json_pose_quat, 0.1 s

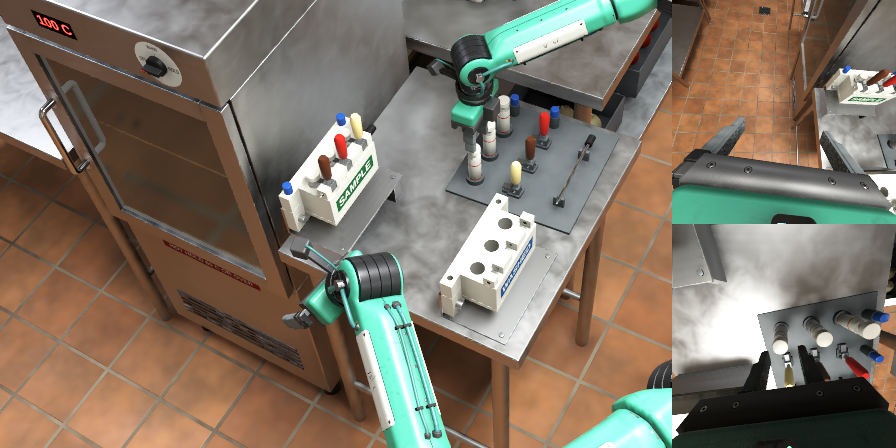R 691 -86 975, 0 0 -100, 17 -99 0, 41. L 611 443 1167, 64 0 -77, 0 -100 0, 110. Camera -56 895 2398, 47 -37 -80, -75 -64 -15
{"right": {"position": [0.691, -0.086, 0.975], "rotation": [0.001, -0.996, -0.084, 0.001], "gripper": 0.041}, "left": {"position": [0.611, 0.443, 1.167], "rotation": [0.001, 0.940, 0.002, 0.341], "gripper": 0.110}}

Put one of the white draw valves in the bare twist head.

{"right": {"position": [0.692, -0.081, 0.952], "rotation": [-0.004, -0.996, -0.089, 0.002]}, "left": {"position": [0.611, 0.443, 1.166]}}
